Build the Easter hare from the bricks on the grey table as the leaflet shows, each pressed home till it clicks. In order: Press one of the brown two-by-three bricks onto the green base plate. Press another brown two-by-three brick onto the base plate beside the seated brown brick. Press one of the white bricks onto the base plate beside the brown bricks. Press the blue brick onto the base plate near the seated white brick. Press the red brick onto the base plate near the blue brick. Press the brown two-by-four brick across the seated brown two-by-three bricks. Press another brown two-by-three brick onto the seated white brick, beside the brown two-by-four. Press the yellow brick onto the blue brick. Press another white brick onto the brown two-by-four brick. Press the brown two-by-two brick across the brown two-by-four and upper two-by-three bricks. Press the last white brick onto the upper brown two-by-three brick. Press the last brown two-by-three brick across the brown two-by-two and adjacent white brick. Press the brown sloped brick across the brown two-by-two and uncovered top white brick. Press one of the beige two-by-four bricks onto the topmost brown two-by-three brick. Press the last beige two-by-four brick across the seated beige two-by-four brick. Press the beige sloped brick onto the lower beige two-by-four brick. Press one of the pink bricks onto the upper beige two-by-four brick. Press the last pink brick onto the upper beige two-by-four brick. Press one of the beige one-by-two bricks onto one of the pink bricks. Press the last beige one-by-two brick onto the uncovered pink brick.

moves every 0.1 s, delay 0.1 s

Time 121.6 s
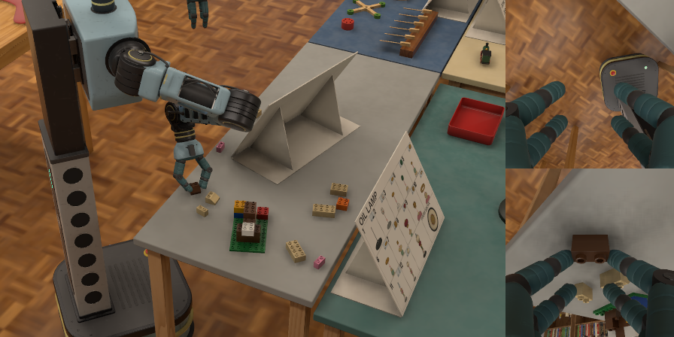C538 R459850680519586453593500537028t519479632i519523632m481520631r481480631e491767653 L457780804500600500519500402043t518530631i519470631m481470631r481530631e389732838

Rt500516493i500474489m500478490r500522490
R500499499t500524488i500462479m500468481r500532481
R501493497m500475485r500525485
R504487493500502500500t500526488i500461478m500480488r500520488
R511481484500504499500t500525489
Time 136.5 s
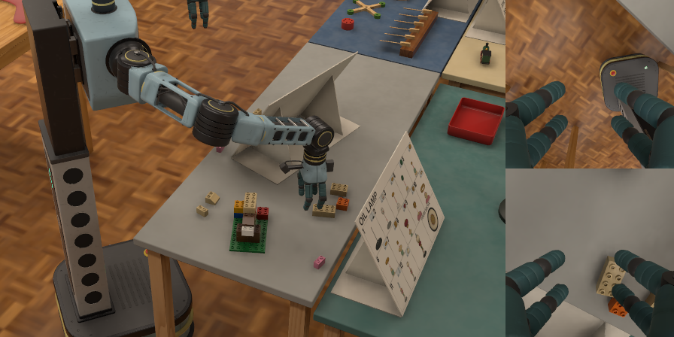C538 R542835648499600501490499600044t519470631i519530631m481530631r481470631e478751616 L457780804500600501519501402043t518530631i519470631m481470631r481530631e389732838

hold
R501500500500504499500
hold
hold
hold
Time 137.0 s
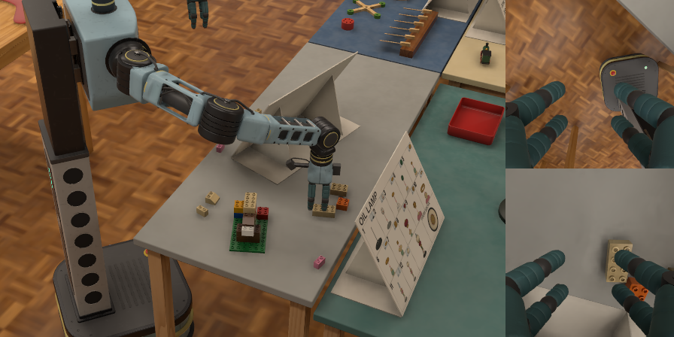C538 R545836648500600500510500599044t519470631i519530631m481530631r481470631e480752619 L457780804500600501519501402043t518530631i519470631m481470631r481530631e389732838

B503503498
B513510495
B525520490
R501500504499500500500 B532526488
B531525488
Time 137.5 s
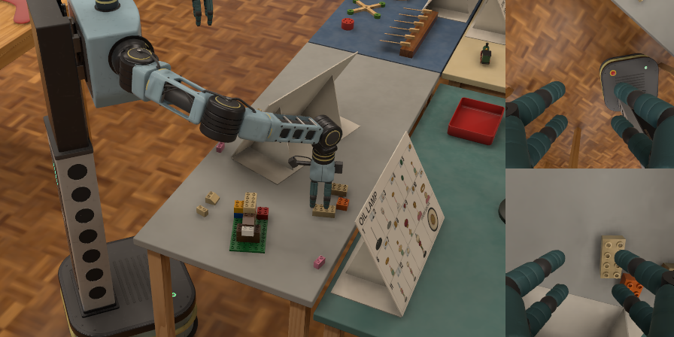C538 R548836652500600501512499599044t519470631i519530631m481530631r481470631e483752623 L462779809500600501517501402043t518530631i519470631m481470631r481530631e394732844

B523518491
hold
hold
hold
hold
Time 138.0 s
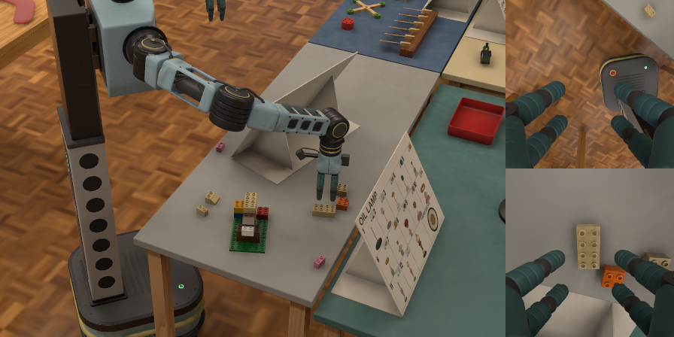C538 R552836658500600500514500599044t519470631i519530631m481530631r481470631e486751631 L469779816500600501515501401043t518530631i519470631m481470631r481530631e403732854

hold
hold
hold
hold
hold
